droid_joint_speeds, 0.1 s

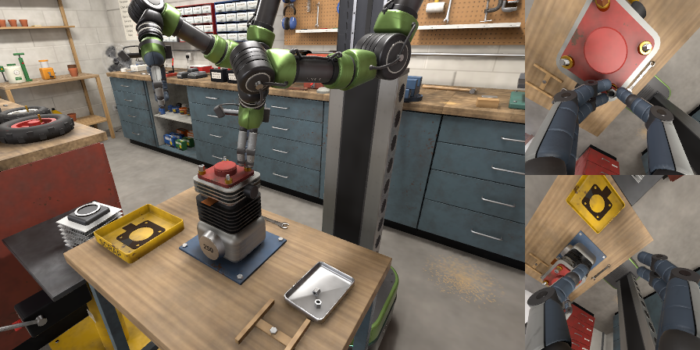R joints 23 15 107 41 -106 121, 535 -335 385, 0 0 -100, -59 -81 0, 70, tips 0 -45 145, 12 43 147, -12 43 146. L joints -25 21 76 40 -110 64, 510 -61 258, 8 -12 -99, -84 -54 0, 8, tips 0 13 145, 12 -10 146, -12 -12 146. Torso joints 830. Base. Camera 1027 395 549, -71 -56 -44, -61 79 -4

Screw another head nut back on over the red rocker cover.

[0.00, 0.00, 0.00, 0.00, 0.00, 0.00, 0.44, 0.000, 0.000, 0.000, 0.000, 0.000, 0.000, 0.000, 0.000, 0.000, -0.06, -0.34, 0.49, -0.06, 1.05, 1.61, 0.85, 0.000, 0.019, -0.010, 0.000, 0.000, 0.000, 0.000, 0.000, 0.000, 0.000, 0.000, 0.000, 0.00]
